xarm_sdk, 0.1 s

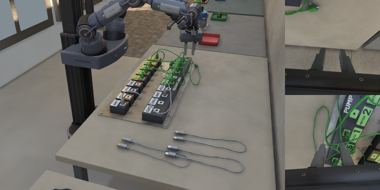R 649 -170 167, -5 9 -99, -93 -38 1, 30. L 627 100 169, 72 0 -69, 0 100 0, 30. Base. Camera 910 -1620 754, -29 81 -50, 94 34 0
right.set_servo_cartesian([649.4, -170.4, 167.2, 179.5, 5.9, -67.7])
right.set_gripper_position(231)
left.set_servo_cartesian([627.2, 100.4, 168.7, -179.8, 46.1, -179.8])
left.set_gripper_position(231)
base.move(0.0, 0.0, 0.0)

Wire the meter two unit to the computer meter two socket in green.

right.set_servo_cartesian([649.7, -169.0, 167.3, 179.4, 5.9, -67.8])
left.set_servo_cartesian([627.4, 101.7, 168.3, -179.7, 46.1, -179.8])
base.move(9.9, 54.5, -0.1)
